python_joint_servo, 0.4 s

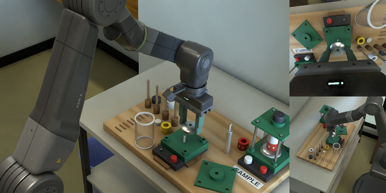R joints -6 38 85 0 56 6, 565 -11 119, 0 0 -100, 0 100 0, 49. Torso joints 457. Base. Camera -182 -663 946, 53 60 -59, 75 -66 0
arm.servo_j([-0.107, 0.669, 1.492, -0.001, 0.976, 0.104])
arm.gripper.move(0.049)
torso.move(0.457)
base.move(0.000, 0.000, 0.000)

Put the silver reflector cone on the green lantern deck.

arm.servo_j([-0.119, 0.651, 1.544, 0.001, 0.946, 0.115])
arm.gripper.move(0.044)
